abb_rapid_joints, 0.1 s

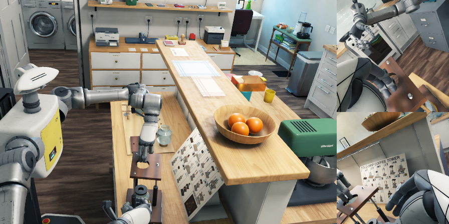R joints 20 69 3 88 -52 77 -169, 524 -361 1090, -29 82 -50, 94 33 0, 19, tips 16 33 134, 25 69 135, 6 68 135, -11 69 131. L joints 82 38 -49 111 99 -74 -5, 539 -66 1068, 2 -1 -100, 8 100 -1, 44, tips 13 -20 134, 26 -80 135, 7 -79 135, -11 -47 60. Torso joints 640. Base. Camera 591 -1080 1888, 3 86 -50, 100 1 8
T_ROB_R: MoveAbsJ [20.1,69.3,2.9,88.1,-52.3,77.4,-168.9], vmax, fine, tool0;
T_ROB_R: g_MoveTo 19.2;
T_ROB_R: Set_thumb [15.7,33.1,134.1];
T_ROB_R: Set_index [24.8,68.6,135.5];
T_ROB_R: Set_middle [6.5,68.2,134.9];
T_ROB_R: Set_ring [-11.3,69.3,131.4];
T_ROB_L: MoveAbsJ [82.4,38.2,-49.0,110.9,99.3,-73.5,-4.9], vmax, fine, tool0;
T_ROB_L: g_MoveTo 43.8;
T_ROB_L: Set_thumb [13.5,-19.6,134.0];
T_ROB_L: Set_index [25.8,-80.3,135.4];
T_ROB_L: Set_middle [7.0,-78.9,135.0];
T_ROB_L: Set_ring [-10.7,-47.1,60.1];
Set_torso [639.9];
Set_base [0.0,0.0,0.0];

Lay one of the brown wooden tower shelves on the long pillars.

T_ROB_R: g_MoveTo 19.3;
T_ROB_R: Set_thumb [16.0,32.8,134.2];
T_ROB_R: Set_index [24.6,68.5,135.7];
T_ROB_R: Set_middle [6.5,68.4,135.0];
T_ROB_R: Set_ring [-11.3,69.4,131.4];
T_ROB_L: MoveAbsJ [81.8,38.3,-49.2,111.3,98.8,-73.2,-5.0], vmax, fine, tool0;
T_ROB_L: g_MoveTo 29.2;
T_ROB_L: Set_thumb [14.6,-48.8,126.8];
T_ROB_L: Set_index [24.6,-65.1,132.3];
T_ROB_L: Set_middle [6.0,-66.0,130.9];
